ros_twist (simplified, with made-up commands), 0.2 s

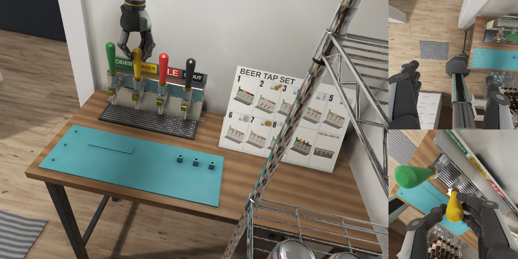R 646 -273 273, -1 0 -100, 74 -67 -1, 26, tips 0 -20 145, 23 15 146, 0 24 147, -23 15 146. L 537 145 543, 0 0 -100, 0 -100 0, 126, tips 0 76 145, 23 -74 147, 0 -74 147, -23 -74 147. Base. Camera -111 -552 671, 75 5 -66, 17 -98 12

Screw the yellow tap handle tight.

right_twist: {linear: {x: 0.000, y: 0.000, z: 0.000}, angular: {x: 0.00, y: 0.00, z: 0.14}}
right_gripper: {position: 0.027}
right_thumb: {thumb_x: 0.000, thumb_y: -0.012, thumb_z: 0.005}
right_index: {index_x: 0.000, index_y: 0.006, index_z: 0.000}
right_middle: {middle_x: 0.000, middle_y: 0.017, middle_z: 0.004}
right_ring: {ring_x: 0.000, ring_y: 0.000, ring_z: 0.000}
left_twist: {linear: {x: 0.000, y: 0.000, z: 0.000}, angular: {x: 0.00, y: 0.00, z: 0.00}}
left_gripper: {position: 0.126}
left_thumb: {thumb_x: 0.000, thumb_y: 0.000, thumb_z: 0.000}
left_index: {index_x: 0.000, index_y: 0.000, index_z: 0.000}
left_middle: {middle_x: 0.000, middle_y: 0.000, middle_z: 0.000}
left_ring: {ring_x: 0.000, ring_y: 0.000, ring_z: 0.000}
cmd_vel: {linear: {x: 0.000, y: 0.000}, angular: {z: 0.00}}
